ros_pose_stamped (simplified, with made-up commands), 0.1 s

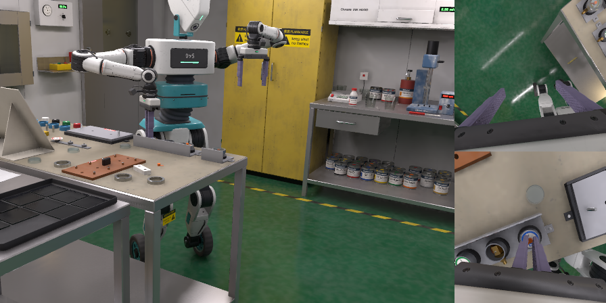R 338 -285 50, 0 0 -100, -100 0 0, 11. L 382 219 272, 0 0 -100, 0 -100 0, 128. Base. Camera 2217 -1032 512, -82 51 -25, 51 86 5
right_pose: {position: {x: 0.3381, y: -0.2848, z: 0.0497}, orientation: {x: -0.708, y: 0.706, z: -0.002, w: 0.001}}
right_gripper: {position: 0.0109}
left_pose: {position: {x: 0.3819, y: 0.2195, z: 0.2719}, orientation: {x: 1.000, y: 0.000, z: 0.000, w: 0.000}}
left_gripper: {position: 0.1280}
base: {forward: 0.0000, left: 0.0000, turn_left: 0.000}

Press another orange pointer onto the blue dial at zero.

right_pose: {position: {x: 0.3386, y: -0.2850, z: 0.0476}, orientation: {x: -0.708, y: 0.706, z: -0.002, w: 0.002}}
right_gripper: {position: 0.0000}
left_pose: {position: {x: 0.3820, y: 0.2193, z: 0.2722}, orientation: {x: 1.000, y: 0.000, z: 0.000, w: 0.000}}
